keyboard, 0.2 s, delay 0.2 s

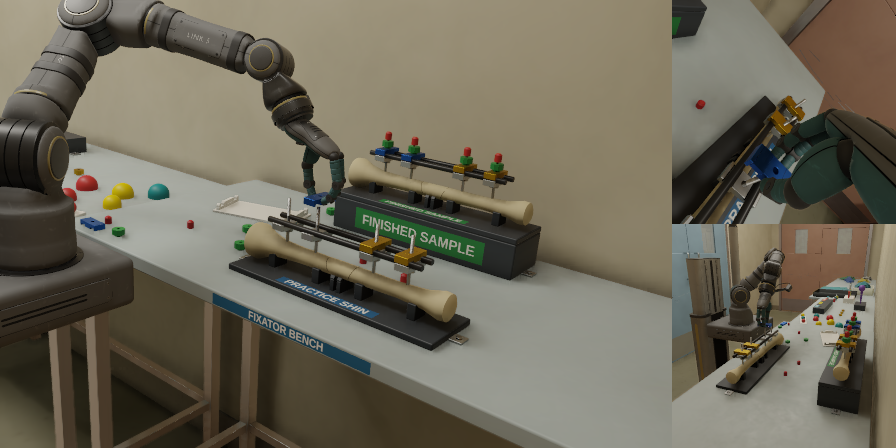R -4 272 982, 0 100 0, 79 0 -62, 18, tips 13 24 104, 20 55 105, 5 54 105. Base. Camera 423, 2 31 95, 100 -7 0

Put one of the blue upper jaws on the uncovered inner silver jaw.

> a1 f16 x15
